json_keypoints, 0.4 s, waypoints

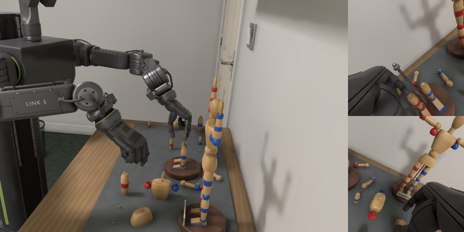R 608 -275 150, 0 18 -98, 100 0 0, 16, tips 12 19 105, 12 59 105, 6 37 62, -9 34 55, -18 33 50. L 650 -39 127, 3 -17 -99, -99 -14 0, 16, tips 13 -20 105, 13 -59 106, 5 -37 62, -8 -34 56, -18 -33 50. Base. Camera 892 -852 538, -29 88 -38, 94 33 6
{"right": {"points": [607.6, -296.7, 268.4, 590.0, -275.3, 150.2, 626.1, -275.3, 150.4], "thumb": [12.5, 19.2, 104.6], "index": [12.3, 59.0, 105.0], "middle": [5.6, 36.7, 62.5], "ring": [-8.7, 34.2, 55.1], "little": [-18.3, 33.0, 49.7]}, "left": {"points": [646.4, -18.9, 245.1, 631.9, -41.8, 126.9, 667.4, -36.9, 127.0], "thumb": [12.6, -19.6, 104.7], "index": [13.1, -59.5, 105.8], "middle": [5.4, -36.5, 62.4], "ring": [-8.5, -33.8, 55.6], "little": [-17.6, -33.0, 50.2]}, "base": [0.0, 0.0, 0.000]}

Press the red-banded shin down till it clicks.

{"right": {"points": [607.7, -296.4, 268.4, 590.1, -275.2, 150.2, 626.2, -275.2, 150.4], "thumb": [12.6, 19.3, 104.6], "index": [12.2, 59.0, 105.0], "middle": [5.6, 36.7, 62.2], "ring": [-8.7, 34.2, 55.2], "little": [-17.6, 33.2, 49.2]}, "left": {"points": [645.0, -17.8, 236.6, 630.4, -40.7, 118.3, 666.1, -35.7, 118.5], "thumb": [12.5, -19.7, 104.7], "index": [13.0, -59.3, 105.8], "middle": [5.3, -36.6, 62.0], "ring": [-8.5, -33.9, 54.9], "little": [-17.8, -33.1, 49.9]}, "base": [-0.1, -0.1, 0.000]}
